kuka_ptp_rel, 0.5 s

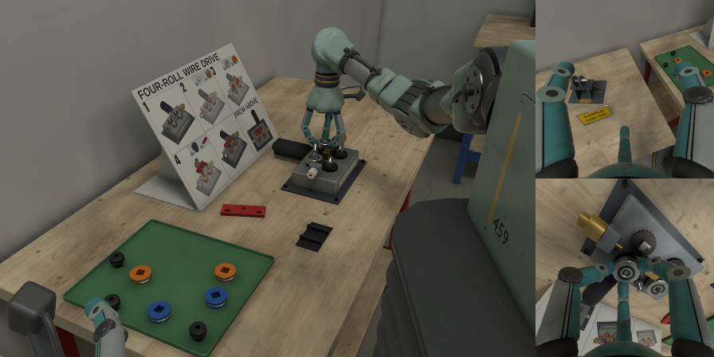R joints -3 60 44 64 95 -137 -68, 228 -757 80, 0 1 -100, 29 96 1, 33, tips 0 -24 145, 26 12 145, -19 8 146. L joints 57 58 -49 137 -148 69 -48, 503 144 305, 69 -54 -47, -42 -84 35, 142, tips 0 82 147, 71 -41 147, -71 -41 147. Torso joints 457. Base. Camera 319 345 624, 4 -86 -51, -100 -5 0

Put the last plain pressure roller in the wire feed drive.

R: PTP_REL {A1 0.76, A2 -1.32, A3 0.73, A4 -0.57, A5 -2.46, A6 1.33, A7 -2.17}
R: GRIP(17.9)
L: PTP_REL {A1 0.07, A2 -0.02, A3 0.01, A4 0.00, A5 0.04, A6 0.07, A7 -0.01}
